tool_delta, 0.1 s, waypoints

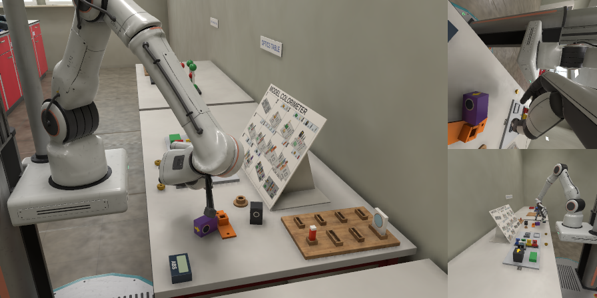R -85 490 894, 23 63 74, -96 3 27, 27, tips 22 32 176, 21 100 178, 9 62 105, -14 57 94, -31 56 85. Base. Camera 592, 0 40 92, 100 1 0

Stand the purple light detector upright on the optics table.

R521496483512497510499t500500500i500500500m500500500r500500499l500500500 B500501500
